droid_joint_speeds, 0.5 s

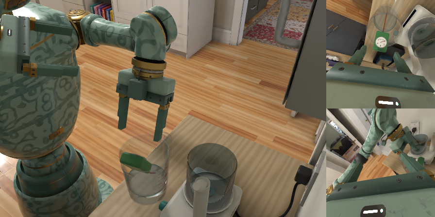R joints 97 40 -35 131 -123 86 28, 430 -57 377, 52 79 -33, 74 -61 -29, 110. L joints 105 2 -56 61 -140 125 114, 585 -38 223, 5 -38 -92, 99 16 -1, 77. Torso joints 246. Camera 897 -380 642, -46 63 -62, 82 57 -2

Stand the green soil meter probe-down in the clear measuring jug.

[0.00, 0.00, 0.00, 0.00, 0.00, 0.00, 0.00, 0.00, 0.09, 0.09, -0.01, 0.02, 0.05, 0.09, -0.06, 0.30, 0.000]
